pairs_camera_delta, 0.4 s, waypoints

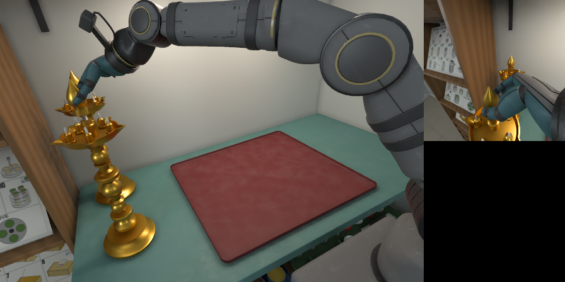R -270 -87 462, -59 81 -1, -51 -36 78, 18, tips 13 18 104, 13 59 105, 6 38 53. Base. Camera 1378, -10 -88 -47

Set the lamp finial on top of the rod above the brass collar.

position x=+2 y=+1 z=-1 rotation rx=+0.0 ry=+0.0 rz=+0.1 grip=-15 thumb thumb_x=+2 thumb_y=+13 thumb_z=-2 index index_x=+2 index_y=-12 index_z=-3 middle middle_x=+0 middle_y=+0 middle_z=+0 | base forward=+0 left=+0 turn_left=+0.0
